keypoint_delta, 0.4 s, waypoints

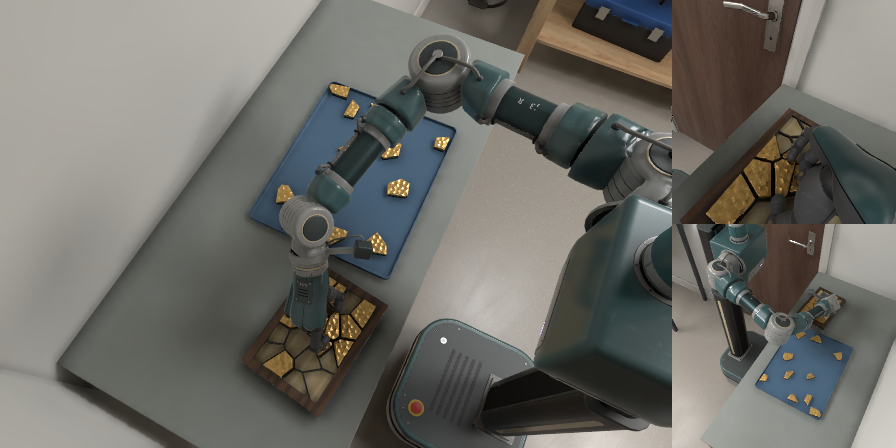R -1 866 196, 35 93 -13, -36 0 -93, 28, tips 16 18 107, 16 76 107, 7 45 63, -10 43 56, -22 42 51. Base. Camera 1759, 0 91 42, 100 0 0

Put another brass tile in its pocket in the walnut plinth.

R518482521489504511488504502t499496501i499503501m500499506r500499503l500499503 B500500500
